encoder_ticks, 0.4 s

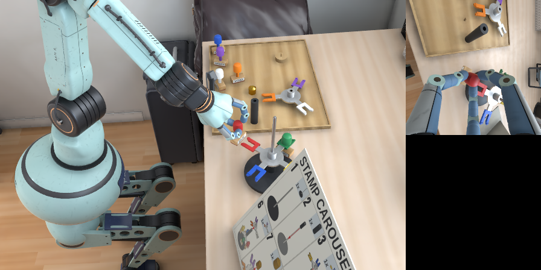R joints 41 -10 126 56 47 -31, 408 -153 848, 55 17 -82, 63 -73 27, 22, tips 0 -19 146, 16 9 146, -17 10 146. Torso joints 9. Base. Camera 252 -887 1644, 6 67 -74, 98 -17 -7
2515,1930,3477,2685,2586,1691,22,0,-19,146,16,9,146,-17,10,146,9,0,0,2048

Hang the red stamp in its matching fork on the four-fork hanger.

2533,1940,3479,2690,2579,1683,8,0,-13,144,9,4,143,-11,4,142,9,0,0,2048
